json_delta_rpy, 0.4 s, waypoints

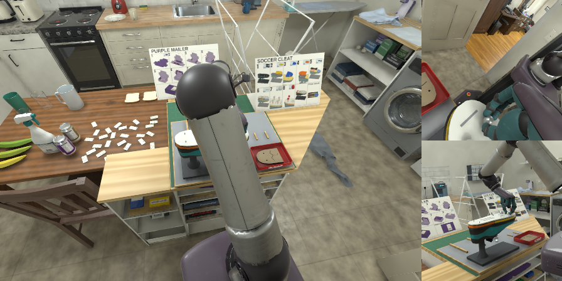R 457 -119 230, 0 0 -100, -98 -22 0, 9, tips 16 34 124, 24 57 126, 6 60 125, -10 43 56, -22 42 51. Base. Camera 17 129 770, 62 -20 -76, -31 -95 0

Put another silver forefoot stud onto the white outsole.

{"arm": {"position": {"x": -1.3, "y": 2.1, "z": 1.4}, "rotation": {"roll": 0.0, "pitch": 0.1, "yaw": 4.9}, "grip": 0.14, "thumb": {"thumb_x": 0.1, "thumb_y": -3.5, "thumb_z": 0.0}, "index": {"index_x": 0.4, "index_y": 3.2, "index_z": 0.0}, "middle": {"middle_x": 0.0, "middle_y": 3.6, "middle_z": 0.0}, "ring": {"ring_x": -0.2, "ring_y": -0.5, "ring_z": -0.4}, "little": {"little_x": 0.6, "little_y": -0.8, "little_z": 0.6}}, "base": {"forward": 0.1, "left": 0.2, "turn_left": 0.0}}
